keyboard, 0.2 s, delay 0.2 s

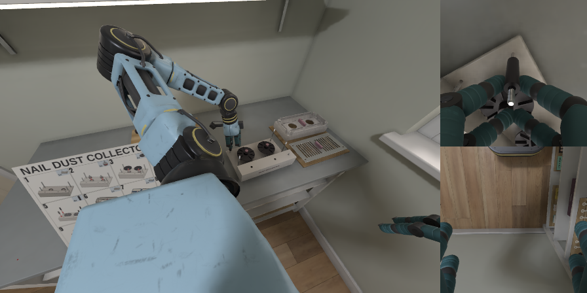R 348 304 9, 0 100 0, -30 0 95, 112, tips 19 -66 131, 19 66 131, -19 66 131, -19 -66 131. L 68 500 453, 21 98 -5, 17 1 99, 8, tips 19 10 131, 19 -14 131, -19 -5 130, -19 6 130. Base. Head 72 49. Camera 579, 0 75 66, 100 0 0

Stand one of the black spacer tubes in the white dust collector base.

L> f2 x8
